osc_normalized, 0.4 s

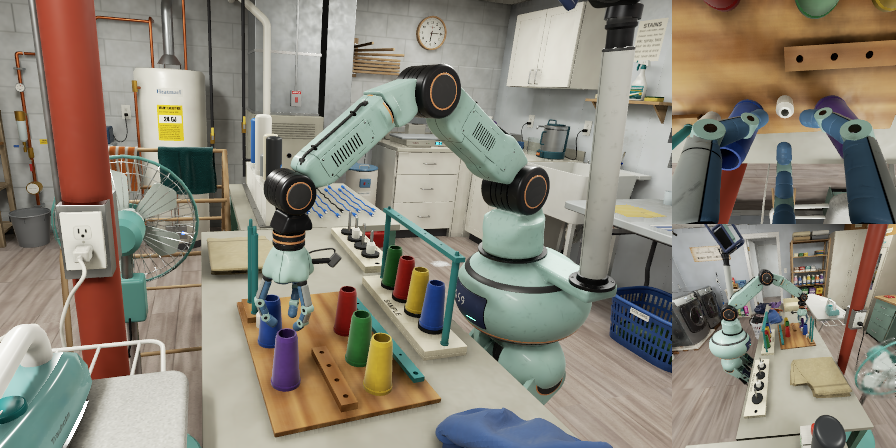R 556 161 96, -1 -1 -100, 48 88 -1, 39, tips 0 -27 147, 24 14 147, -24 14 147. Base. Camera 683 919 525, -26 -92 -29, -97 25 5

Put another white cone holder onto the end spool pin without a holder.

[0.007, 0.015, -0.107, 0.000, 0.000, 0.000, 0.45, 0.000, 0.000, 0.000, 0.000, 0.000, 0.000, 0.000, 0.000, 0.000, 0.000, 0.000, 0.000]
